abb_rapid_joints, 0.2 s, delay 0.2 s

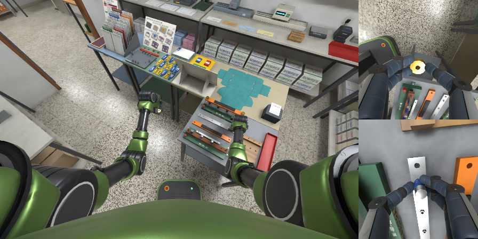R joints 20 12 67 -10 -41 -165, 561 -413 33, -1 0 -100, -86 51 1, 8, tips 0 -14 145, 12 11 147, -12 11 146. L joints -5 16 88 12 -65 162, 627 153 183, 0 0 -100, 93 -36 0, 18, tips 0 20 145, 12 -15 147, -12 -17 146. Torso joints 832. Base. Camera 102 0 961, 50 0 -87, 1 -100 0
T_ROB_R: MoveAbsJ [20.4,12.4,67.3,-10.1,-40.9,-164.5], vmax, fine, tool0;
T_ROB_R: g_MoveTo 7.9;
T_ROB_R: Set_thumb [0.0,-14.2,144.7];
T_ROB_R: Set_index [11.5,10.8,146.5];
T_ROB_R: Set_middle [-11.5,10.8,146.4];
T_ROB_L: MoveAbsJ [-4.9,15.8,87.8,11.6,-65.3,162.5], vmax, fine, tool0;
T_ROB_L: g_MoveTo 18.3;
T_ROB_L: Set_thumb [0.0,19.5,144.7];
T_ROB_L: Set_index [11.5,-15.0,146.6];
T_ROB_L: Set_middle [-11.5,-16.7,146.1];
Set_torso [832.4];
Set_base [0.0,0.0,0.0];

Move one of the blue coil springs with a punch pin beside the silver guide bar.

T_ROB_R: MoveAbsJ [20.5,12.4,67.6,-10.0,-41.2,-164.7], vmax, fine, tool0;
T_ROB_R: g_MoveTo 6.6;
T_ROB_R: Set_thumb [0.0,-14.3,144.8];
T_ROB_R: Set_index [11.5,11.6,146.9];
T_ROB_R: Set_middle [-11.5,11.6,146.8];
T_ROB_L: g_MoveTo 2.9;
T_ROB_L: Set_thumb [0.0,9.3,141.5];
T_ROB_L: Set_index [11.5,-7.5,144.2];
T_ROB_L: Set_middle [-11.5,-7.5,143.2];
